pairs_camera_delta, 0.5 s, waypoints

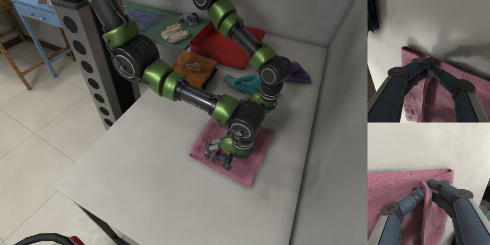R 95 109 734, -51 32 79, -77 -59 -25, 0, tips 0 -8 146, 12 6 148, -12 5 148. L 219 -36 860, -51 33 79, 70 69 17, 0, tips 0 6 146, 12 0 147, -12 -6 148. Base. Camera 659, 0 -65 -76

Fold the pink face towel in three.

R: position x=-4 y=-1 z=+1 rotation rx=-3.4 ry=+4.4 rz=-4.6 grip=+30 thumb thumb_x=+0 thumb_y=-15 thumb_z=+0 index index_x=+0 index_y=+17 index_z=-1 middle middle_x=+0 middle_y=+18 middle_z=-1 | L: position x=-5 y=-4 z=+2 rotation rx=-2.9 ry=+4.8 rz=-4.0 grip=+29 thumb thumb_x=+0 thumb_y=+19 thumb_z=-1 index index_x=+0 index_y=-22 index_z=+0 middle middle_x=+0 middle_y=-16 middle_z=-1 | base forward=+0 left=+0 turn_left=+0.0
